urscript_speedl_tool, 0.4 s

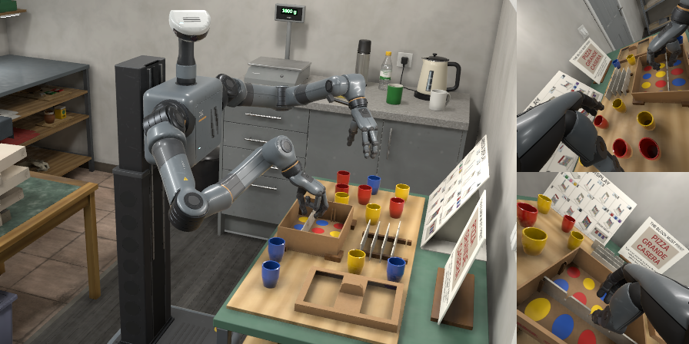R 199 788 1651, 3 100 1, 95 -2 -31, 22, tips 17 27 123, 25 67 125, 6 65 125, -13 42 61. L 374 666 1904, -1 100 0, -44 -1 90, 96, tips 17 13 122, 29 -106 123, 6 -107 125, -13 -40 67. Base. Camera 878, 2 37 93, 100 -5 0

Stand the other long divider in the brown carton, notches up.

speedl(in_tool([-0.002, 0.190, -0.043, 0.02, -0.01, 0.00]), a=5) # right
rq_move(191) # right
set_thumb([0.000, 0.000, 0.000]) # right
set_index([0.001, -0.002, 0.000]) # right
set_middle([0.000, 0.000, 0.000]) # right
set_ring([0.000, -0.003, 0.009]) # right
speedl(in_tool([0.000, 0.000, 0.000, 0.00, 0.00, 0.00]), a=5) # left
rq_move(0) # left
set_thumb([0.000, 0.000, 0.000]) # left
set_index([0.000, 0.000, 0.000]) # left
set_middle([0.000, 0.000, 0.000]) # left
set_ring([0.000, 0.000, 0.000]) # left
set_base([0.000, 0.000, 0.000])
